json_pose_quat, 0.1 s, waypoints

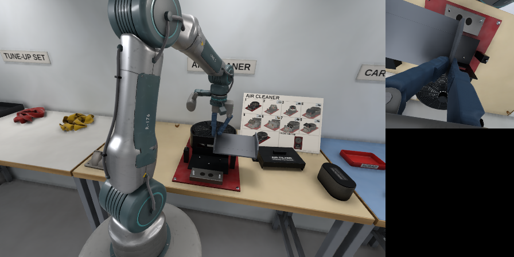R 301 -344 172, 0 0 -100, 48 88 0, 4. Base. Camera -322 -41 536, 85 -27 -45, -29 -96 2
{"arm": {"position": [0.301, -0.344, 0.172], "rotation": [0.000, -0.249, -0.968, 0.001], "gripper": 0.004}, "base": [0.000, 0.000, 0.000]}

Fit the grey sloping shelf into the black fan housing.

{"arm": {"position": [0.345, -0.287, 0.159], "rotation": [-0.001, -0.264, -0.964, -0.004], "gripper": 0.000}, "base": [0.000, 0.000, 0.001]}
